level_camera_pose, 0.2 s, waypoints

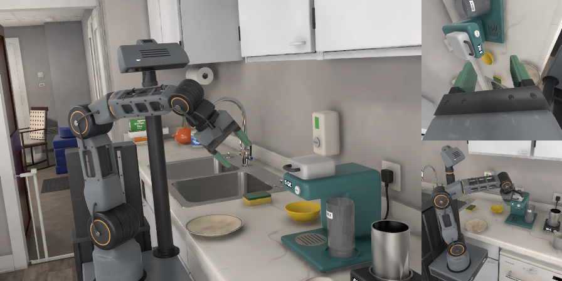R 45 240 1146, 59 80 13, -75 60 -26, 66. Camera 550, -1 18 98, 100 7 0
R511560537559580513425560474066

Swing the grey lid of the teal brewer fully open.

R523557543567571519432570478066
